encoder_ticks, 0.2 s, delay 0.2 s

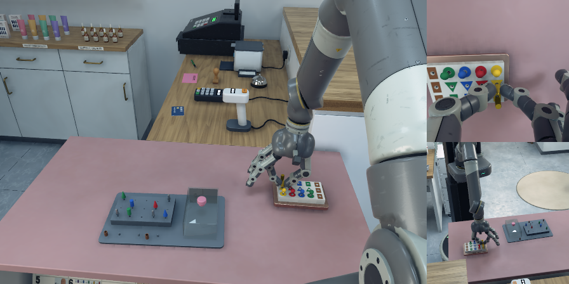R joints 15 50 0 95 -4 41 -99, 628 -138 62, 3 6 -100, 39 92 7, 4, tips 0 -15 175, 30 95 176, 0 13 178, -30 95 176. Torso joints 828. Base. Camera -74 253 697, 81 -21 -55, -24 -97 1
2223,2612,2046,3126,2008,2515,925,4,0,-15,175,30,95,176,0,13,178,-30,95,176,828,0,0,2048

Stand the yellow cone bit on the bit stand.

2223,2612,2046,3126,2008,2515,925,10,0,-18,175,30,99,174,0,16,178,-30,99,174,828,0,0,2048
